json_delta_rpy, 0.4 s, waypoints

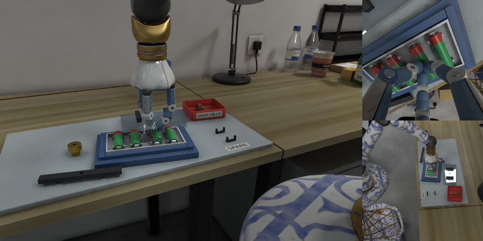R 539 -1 75, 1 -1 -100, -100 -9 -1, 0, tips 0 -8 147, 7 4 147, -7 4 147. Base. Camera 92 300 326, 69 -59 -41, -64 -76 1

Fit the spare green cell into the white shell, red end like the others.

{"arm": {"position": {"x": -0.4, "y": -0.5, "z": -10.0}, "grip": 0.08, "thumb": {"thumb_x": 0.0, "thumb_y": 20.9, "thumb_z": -13.4}, "index": {"index_x": -24.7, "index_y": -14.3, "index_z": -20.2}, "middle": {"middle_x": 24.5, "middle_y": -14.3, "middle_z": -19.3}}, "base": {"forward": 0.1, "left": 0.0, "turn_left": 0.0}}
